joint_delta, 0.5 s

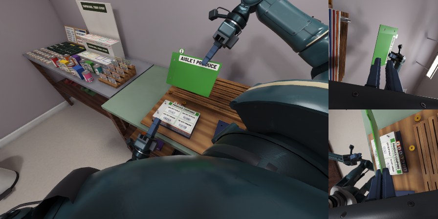R joints 86 95 -64 100 122 -97 -7, 352 -430 305, 16 48 -86, 38 -83 -40, 2. L joints 43 11 -103 91 73 51 -124, 332 -181 126, 38 -81 44, -17 41 90, 12. Torso joints 390. Base. Head -35 49. Camera 93 -45 515, 54 -38 -75, -58 -81 0

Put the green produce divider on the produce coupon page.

R423536389544682620462498 L509495489487482545510500 T499
